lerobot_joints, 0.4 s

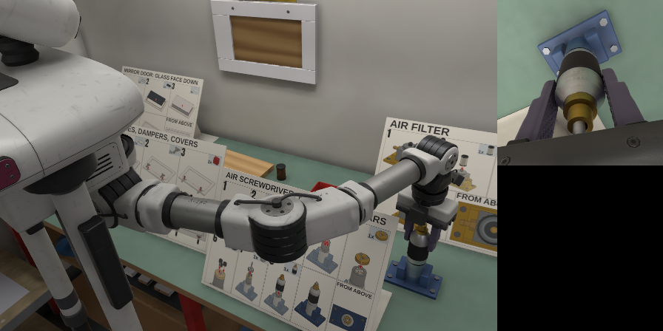R joints 81 94 -92 66 -86 90 -9, 672 -474 954, 0 0 -100, -9 -100 0, 44. Torso joints 673. Base. Camera -69 -676 1638, 61 58 -55, 65 -76 -9
{"j1.pos": 80.8, "j2.pos": 93.7, "j3.pos": -91.7, "j4.pos": 66.3, "j5.pos": -86.0, "j6.pos": 89.9, "j7.pos": -9.1, "grip.pos": 40, "t1.pos": 672.5, "forward.pos": 0.0, "left.pos": 0.0, "turn_left.pos": 0.0}

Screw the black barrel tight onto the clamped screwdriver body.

{"j1.pos": 81.0, "j2.pos": 93.8, "j3.pos": -91.9, "j4.pos": 66.9, "j5.pos": -86.0, "j6.pos": 89.6, "j7.pos": 40.9, "grip.pos": 31, "t1.pos": 673.0, "forward.pos": -0.1, "left.pos": 0.0, "turn_left.pos": 0.0}
